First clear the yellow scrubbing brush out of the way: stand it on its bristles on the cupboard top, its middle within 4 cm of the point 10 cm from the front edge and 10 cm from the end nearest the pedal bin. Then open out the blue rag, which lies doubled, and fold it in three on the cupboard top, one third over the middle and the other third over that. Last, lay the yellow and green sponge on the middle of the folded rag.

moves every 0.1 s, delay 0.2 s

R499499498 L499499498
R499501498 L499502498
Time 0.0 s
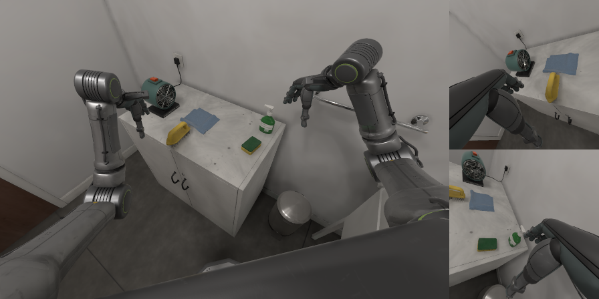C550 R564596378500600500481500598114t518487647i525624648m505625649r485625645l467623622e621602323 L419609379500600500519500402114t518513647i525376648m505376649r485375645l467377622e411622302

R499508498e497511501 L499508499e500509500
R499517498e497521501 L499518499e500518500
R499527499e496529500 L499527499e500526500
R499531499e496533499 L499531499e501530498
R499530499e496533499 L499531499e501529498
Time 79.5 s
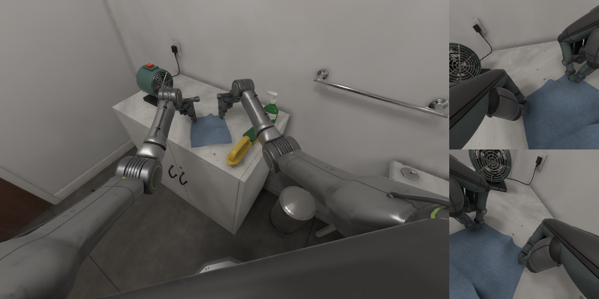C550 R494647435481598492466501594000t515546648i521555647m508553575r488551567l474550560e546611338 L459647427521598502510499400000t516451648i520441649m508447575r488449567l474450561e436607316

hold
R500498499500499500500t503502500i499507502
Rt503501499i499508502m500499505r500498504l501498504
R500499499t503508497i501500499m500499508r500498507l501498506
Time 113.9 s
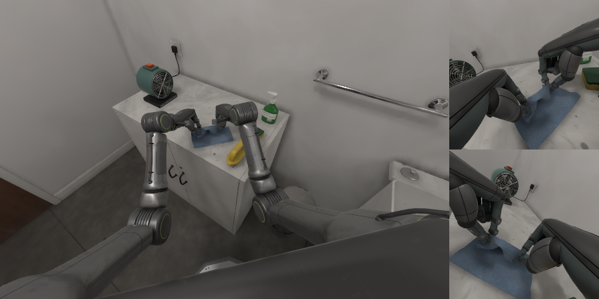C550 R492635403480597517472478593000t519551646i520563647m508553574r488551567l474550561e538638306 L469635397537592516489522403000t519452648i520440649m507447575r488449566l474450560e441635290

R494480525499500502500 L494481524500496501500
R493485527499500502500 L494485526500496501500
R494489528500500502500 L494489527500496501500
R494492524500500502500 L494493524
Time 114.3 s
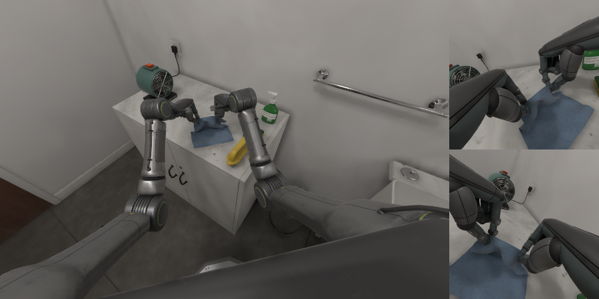C550 R490628410479596515472479594000t519551646i520563647m508553574r488551567l474550561e540631316 L467628404534592517493521403000t519452648i520440649m507447575r488449566l474450560e439628298

R496494519 L495495518501498501500
R497496511 L497496510
L498497504501499501500
L499498500
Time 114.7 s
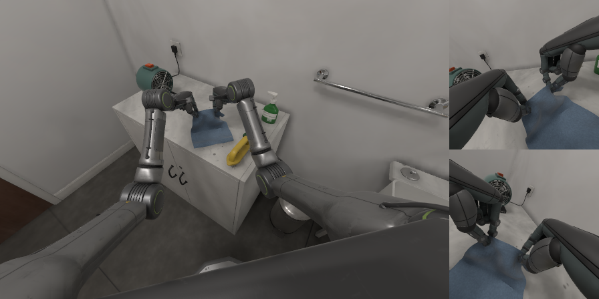C550 R488625419477596514473479594000t519551646i520563647m508553574r488551567l474550561e541625323 L465625413533593518496521402000t519452648i520440649m507447575r488449566l474450560e436623303

hold
hold
hold
hold
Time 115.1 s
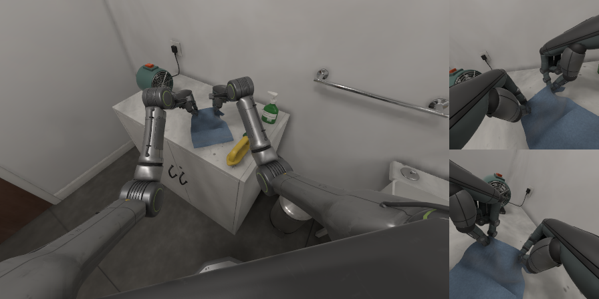C550 R488625420476596515473479594000t519551646i520563647m508553574r488551567l474550561e541624324 L465625414532593519496521402000t519452648i520440649m507447575r488449566l474450560e436622304

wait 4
R502495488 L502495488500501499500
R504491477500500499500 L504491478500502498500
R506490466500500498500 L507490466500504497500
R508493460500500497500 L508493460499504497500
R509500458500499497500 L508501458499505497500
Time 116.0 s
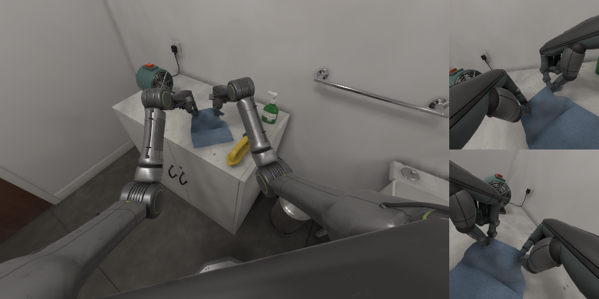C550 R488624417477596515473479594000t519551646i520563647m508553574r488551567l474550561e541626322 L465624411533593519496521402000t519452648i520440649m507447575r488449566l474450560e437623303

R509508458500499497500 L508508459499505497500
R508515460498498497500 L509515461497507498500
R508520462496497497500 L509520463495508499500
R508524464495496497500 L508524465494509500500
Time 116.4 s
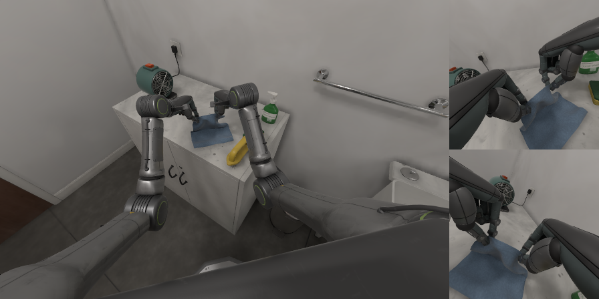C550 R491623405479597516472479594000t519551646i520563647m508553574r488551567l474550561e539632315 L468624399536592517492521403000t519452648i520440649m507447575r488449566l474450560e439630296

R507528467494496498500 L507527468494509500500
R506530470494496498500 L507530470493509500500
R506531473494496498500 L506531474493509500500
R505527478495496498500 L505528478494507500500
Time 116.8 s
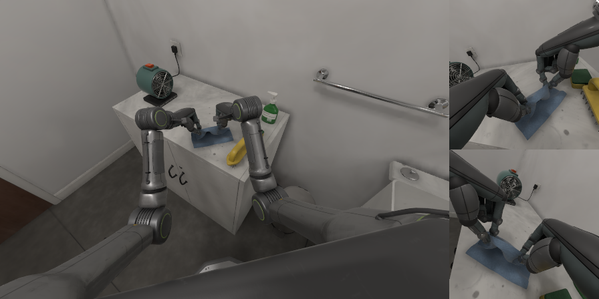C550 R494631393482598511468484593000t519551646i520563647m508553574r488551567l474550561e538639305 L471631387538592509483516403000t518452648i520440649m507447575r488449566l474450560e442636288

R504522483496497499500 L504521483496506500500
R502513489497498499500 L502513489
R501506494
hold
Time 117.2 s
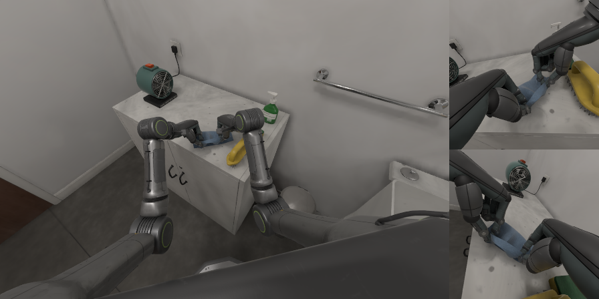C550 R495641385483599504464490593000t518551646i520563647m508553574r488551567l474550561e538643297 L473641379538592499474510404000t518452648i520439649m507447575r488449566l474450560e443639283

hold
hold
hold
R498497505501501500500 L498497505501499500500
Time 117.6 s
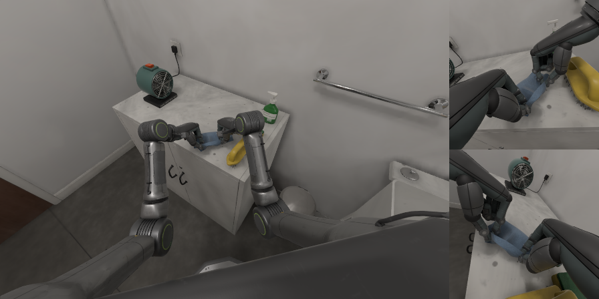C550 R496642383484599503463492592000t518551646i520563647m508553574r488551567l474550561e538643296 L473643377538592498473509404000t518452648i520439649m507447575r488449566l474450560e443639282

R496496511502502500500 L496496511502497500500
R495495516503503501500 L495495515503496500500
R495496517503504501500 L495496516503496500500
R495496517504504501500 L495496517503496501500
R495498517504504500500 L495498517503495501500
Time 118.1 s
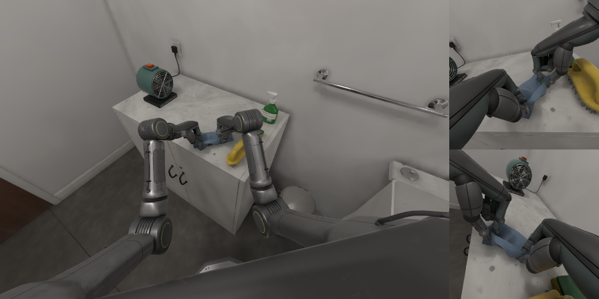C550 R495642387484599504465490593000t518551646i520563647m508553574r488551567l474550561e538642298 L472642381538592500475510404000t518452648i520439649m507447575r488449566l474450560e442639284

R495499517504504500500 L495499517504495501500
R495501517504504500500 L495501517504495501500
R496501516 L496500516504496500500
R497501514503503501500 L497500514503496500500
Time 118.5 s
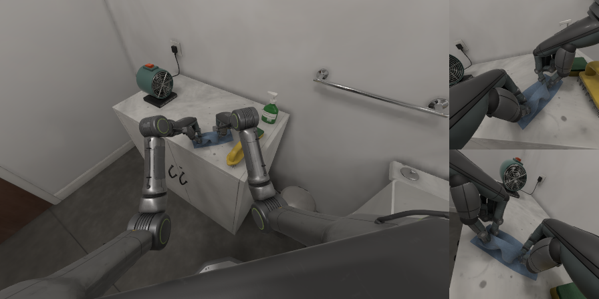C550 R493641393483598509469486594000t518551646i520563647m508553574r488551567l474550561e536641300 L470641387537593505480513403000t518452648i520440649m507447575r488449566l474450560e441637286

R498500509 L498500509
hold
hold
hold
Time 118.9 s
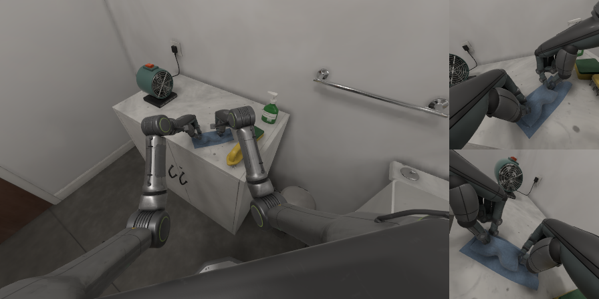C550 R492642398483598512472484595000t519551646i520563647m508553574r488551567l474550561e536640302 L469642392537592509484516403000t518452648i520440649m507447575r488449566l474450560e441636287

hold
R500488504501500501500 L499489503501499501500
R499478510 L498478509502497501500
R497468517501500502500 L496468516502496502500
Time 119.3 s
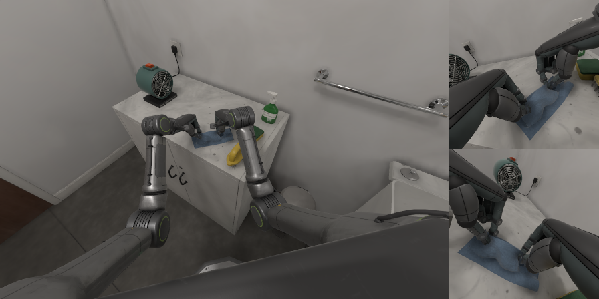C550 R492642399483598513473483595000t519551646i520563647m508553574r488551567l474550561e536640302 L469642393537592510484517403000t518452648i520440649m507447575r488449566l474450560e441636287

R495466521501499503500 L495466520502495502500
R494468526 L493467525502496503500
R494472529501499503500 L493472529502495502500
R493479534501499503500 L492479533502495502500
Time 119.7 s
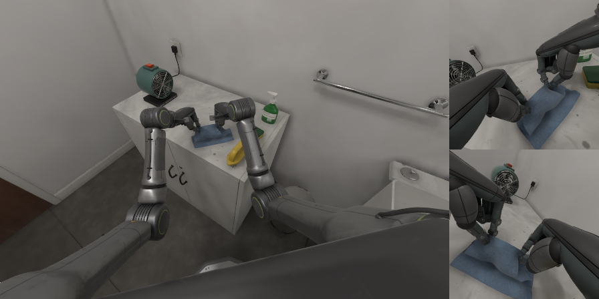C550 R491634403481597514473481594000t519551646i520563647m508553574r488551567l474550561e537636309 L468634397535593513488518402000t518452648i520440649m507447575r488449566l474450560e440633293

R492486535501499503500 L491487535502495502500
R493493532501499503500 L492493531502496502500
R494497525 L494497524502497502500
R497499514 L496499513
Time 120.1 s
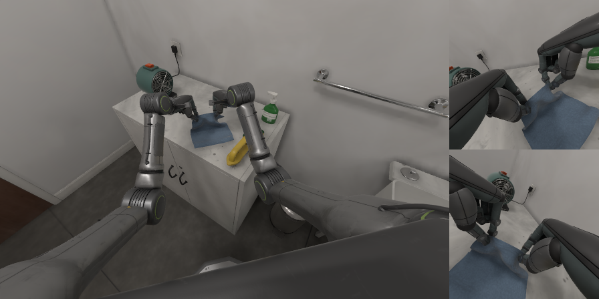C550 R488626414478597514472480594000t519551646i520563647m508553574r488551567l474550561e540628320 L465626408532593516492520402000t518452648i520440649m507447575r488449566l474450560e437625301

R498499505 L498499505
R499498500
hold
L500499499
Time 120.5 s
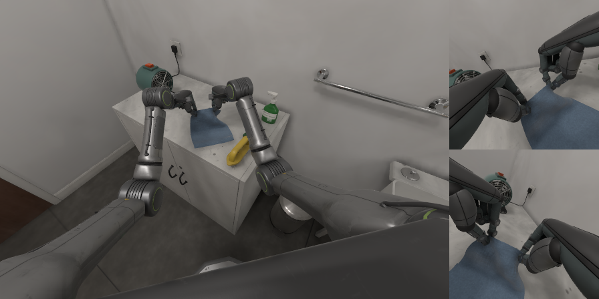C550 R487626421476596514472480594000t519551646i520563647m508553574r488551567l474550561e541624324 L464626415530594518494521402000t518452648i520440649m507447575r488449566l474450560e435621305

hold
hold
hold
hold
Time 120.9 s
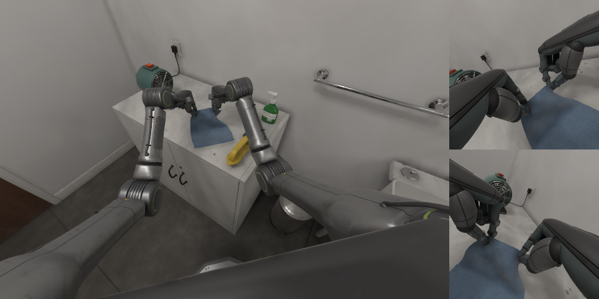C550 R487626421476596514472479594000t519551646i520563647m508553574r488551567l474550561e541624325 L463626415530594519495521402000t518452648i520440649m507447575r488449566l474450560e436621305

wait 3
R502500489 L502500489500501498500
R504502479501501500500 L504502479
R506504470 L506503470501502497500
R507505467502501499500 L508504466501503497500
R508507466 L508506465501503496500
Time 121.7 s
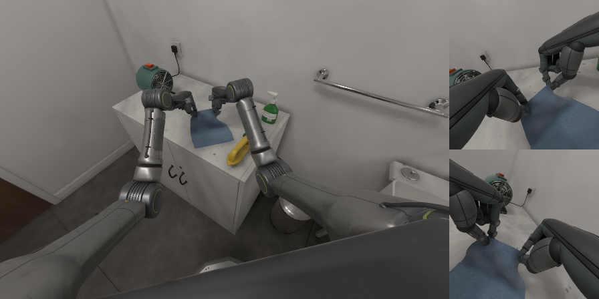C550 R487626418476596515472479594000t519551646i520563647m508553574r488551567l474550561e541626322 L464627412531593518494521402000t518452648i520440649m507447575r488449566l474450560e436623303

R508509466501501498500 L508510466500503496500
R507513468501501498500 L507513468500503496500
R507516469 L507517470500503496500
R506521473501500499500 L505521472500503496500
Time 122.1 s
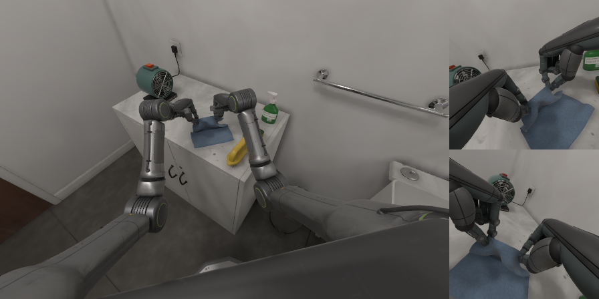C550 R490628408477596517473477593000t519551646i520563647m508553574r488551567l474550561e539633313 L467629402535592519492523403000t518452648i520440649m507447575r488449566l474450560e439631295

R505523476501500499500 L505523476500503496500
R504523483501501499500 L504523482501503497500
R503519488501501499500 L503519489501502497500
R502512494 L501513494
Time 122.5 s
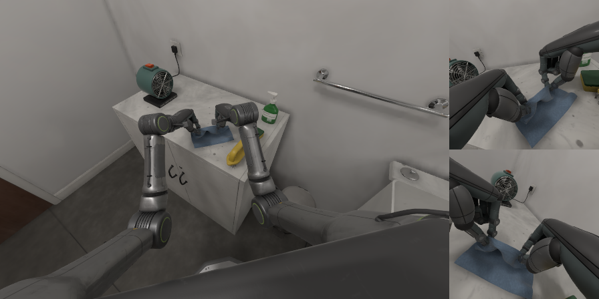C550 R492635399479596518473476593000t519551646i520563647m508553574r488551567l474550561e537640302 L469635392539590518490523403000t518452648i520440649m507447575r488449566l474450560e442637286

R501506497
hold
hold
hold
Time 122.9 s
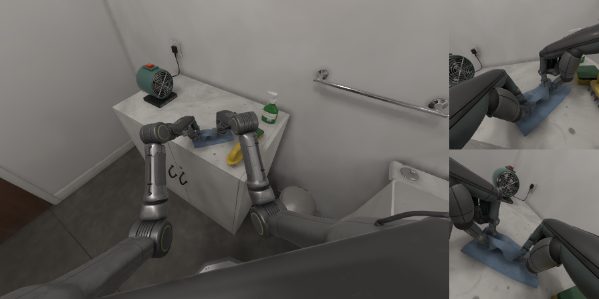C550 R493640396480596519474476593000t519551646i520563647m508553574r488551567l474550561e536643296 L470641390542589518489524404000t518452648i520440649m507447575r488449566l474450560e443640281

R499502501499500500500 L499500502499500502500
R498504504498501499500 L498501505498500503500
R497507506498501499500 L497502507497501504500
R497507506498501499500 L497502507
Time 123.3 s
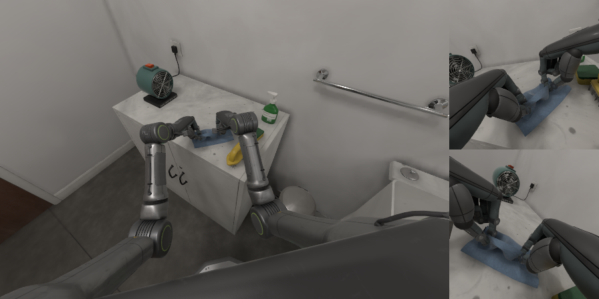C550 R492641397480596519474476593000t519551646i520563647m508553574r488551567l474550561e536643296 L470641390541590517489524403000t518452648i520440649m507447575r488449566l474450560e443640282

L498501504498500502500
R499501501499501500500
L500499499
hold
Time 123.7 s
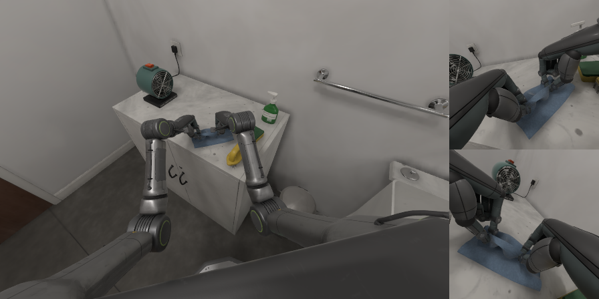C550 R491643398481597517474479594000t519551646i520563647m508553574r488551567l474550561e536642298 L469642392538591514487520403000t518452648i520440649m507447575r488449566l474450560e442638284

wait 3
Rt504529485i506471484m500500501l500500501 Lt504464482i507536480m500500501r500500501l500500501
Rt501513494i502485493m500501504r500498504l501499502 Lt502481491i503517492m500501505r500502505l500500503
Rt500495501i499503501m499499510r501496507l501499505 Lt500501498i500496498m500501507r500503510l501502508
Rt500488502i499510502m499498511r500498506l501498505 Lt499509500i498487500m500502510r500501507l501503508
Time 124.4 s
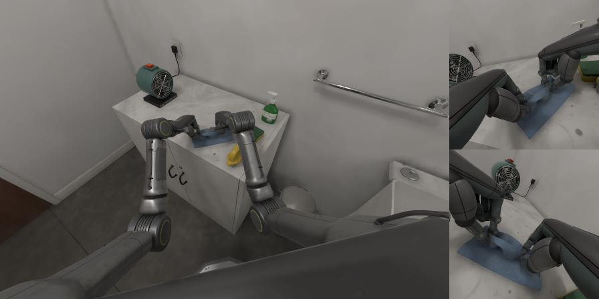C550 R491643398481597516475479595000t518551646i520563647m508553575r488551567l474550561e535642298 L469642392538591514488520403000t518452648i520440649m507447575r488449567l474450561e442638285

Rt499487502i498511502 Lt500510501i499487500m500502506r500500503
Rt500491502m500499504r500500502l500499502 Lt500509501i499490501m500501504r500500502l501501503
Rt500497501i500502501m500500502r500500502l500500502 Lt500503500i499497500m500499502r500501503
Rt500501500r500500502l500500502 Li500501500m500499502r500500502l500500501
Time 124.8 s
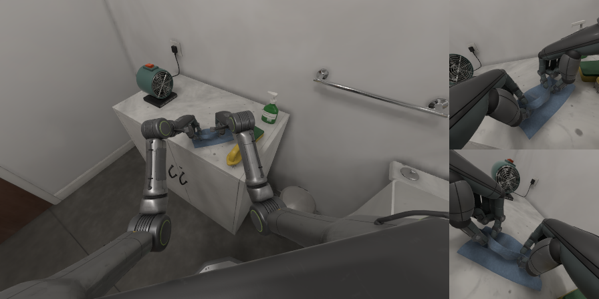C550 R491643398481597516475479595003t518541647i519571649m507552586r488548574l474548566e535642298 L469642392538591514488520403002t518459648i519429649m508449586r488451575l474453569e442638285

Ri500499500r500500503l500500502 Lt500499500r500500502
Rl500500502
Rr500500502
hold
Rl501499501
hold
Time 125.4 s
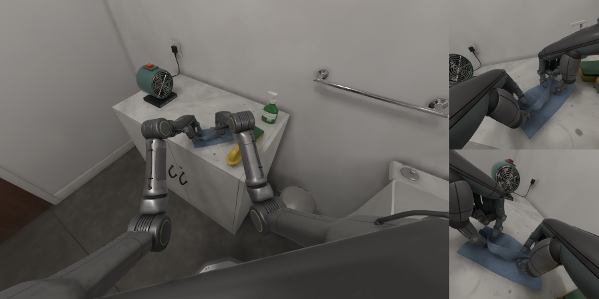C550 R491643398481597516475479595005t518539648i519572650m507552588r488548579l475547571e535642298 L469642392538591514488520403006t518462648i519427649m508449588r488452579l474453571e442638285

R501499499 L500499498
R505499499497500498500 L500500494498501501500
R509499499493500497500 L499501488495502502500
R512499499491500496500 L499501485493503502500
R514499498490500496500 L498500483492503502500
R514498497491500496500 L497497483492503502500
R514498496492500496500 L496495483492503503500
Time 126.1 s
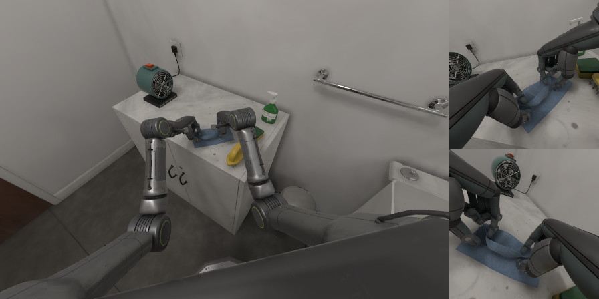C550 R494643398484598511475485596005t518539648i519572650m507552588r488548579l475546571e537640302 L468643389537592510486516402006t518462648i519427649m508449588r488452579l474453571e442638285

R513498495493500496500 L496491486494503503500
R513498494494500496500 L495488489497503503500
R512498493495500496500 L494484492499503502500
R511498493496500496500 L494483493500503502500
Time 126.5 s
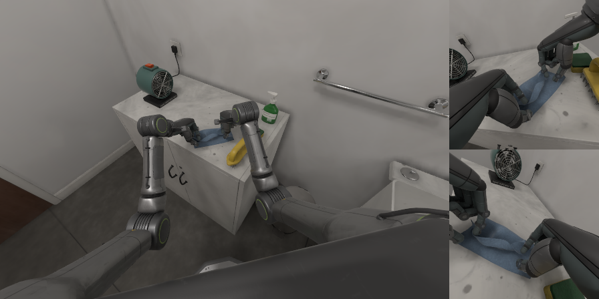C550 R499643397488599501474496596005t518539648i519572650m507552588r488548579l475546571e541638307 L467642384534594500482507402006t518462648i519427649m508449588r488452579l474453571e441637286

R510498494496500496500 L494483494500503502500
R510498494496500496500 L495485495500503502500
R507498496 L497490496
hold
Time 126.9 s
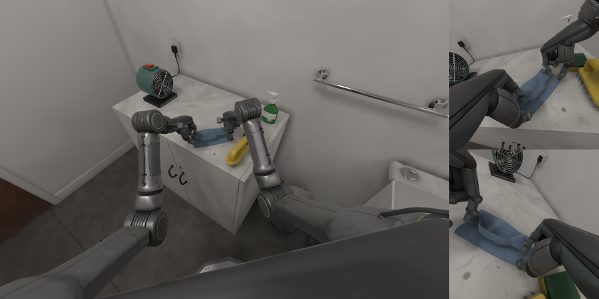C550 R503643395492600496474502597005t518539648i519572650m507552588r488548579l475546571e543637309 L465637382532595499479506402006t518462648i519427649m508449588r488452579l474453571e438636288

hold
hold
hold
hold
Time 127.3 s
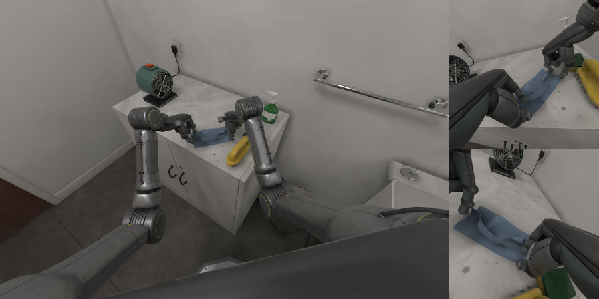C550 R505643394495600493474505596005t518539648i519572650m507552588r488548579l475546571e544637310 L464634381531595498477505403006t518462648i519427649m508449588r488452579l474453571e437635289

hold
hold
R501494500498500503500 L499500509499498501500t500503500i499497500
R503489501496500506500 L499502518498495502500t500504500i499496500
R505486503495501508500 L498503526498493503500
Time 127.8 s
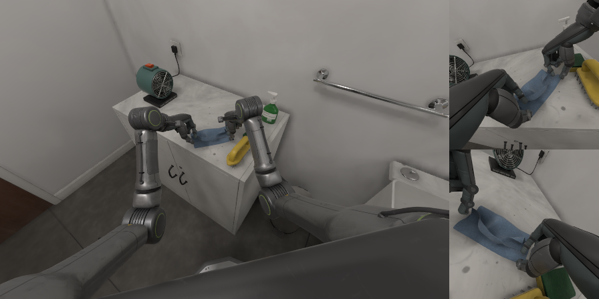C550 R505643394495600493474505596005t518539648i519572650m507552588r488548579l475546571e544637310 L464634381531595498477505403006t518462648i519427649m508449588r488452579l474453571e437635289

R506487505494501509500 L498505528498493503500
R505489507494501510500 L499509524498493503500
R505490510494501510500 L499514518498493503500
R504493511494501510500 L499516510
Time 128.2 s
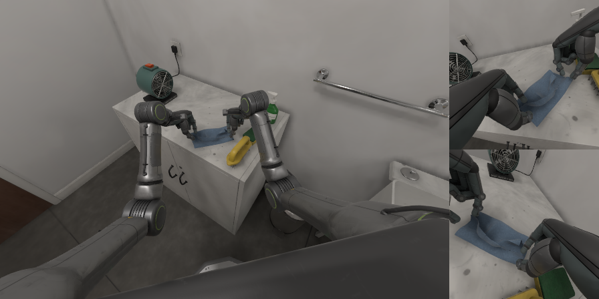C550 R506639395486598488474509596005t518539648i519572650m507552588r488548579l475546571e549635314 L463636389528596497484502401011t518465648i518424649m508448588r488452579l474453571e437632294

R504494511495501509500 L499515504
R503496511495501508500 L500514501
R503497510496501506500 L500512499
R502498506497501504500 L500508499
